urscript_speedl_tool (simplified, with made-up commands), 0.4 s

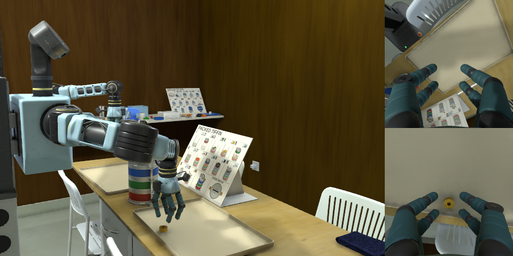R -76 466 1109, 0 100 0, 67 0 -75, 37, tips 19 -27 131, 19 27 131, -19 27 131, -19 -27 131. L -362 294 1648, 0 100 0, 8 0 100, 41, tips 18 28 131, 19 -29 131, -19 -28 131, -19 28 131. Base. Camera 524, 0 16 99, 100 -1 0

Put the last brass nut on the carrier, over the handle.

right: speedl(in_tool([-0.001, -0.001, 0.059, 0.00, 0.00, 0.00]), a=5)
right: rq_move(170)
right: set_thumb([0.000, 0.000, 0.000])
right: set_index([0.000, 0.000, 0.000])
right: set_middle([0.000, 0.000, 0.000])
right: set_ring([0.000, 0.000, 0.000])
left: speedl(in_tool([0.000, 0.000, 0.000, 0.00, 0.00, 0.00]), a=5)
left: rq_move(162)
left: set_thumb([0.000, 0.000, 0.000])
left: set_index([0.000, 0.000, 0.000])
left: set_middle([0.000, 0.000, 0.000])
left: set_ring([0.000, 0.000, 0.000])
set_base([0.000, 0.000, 0.000])
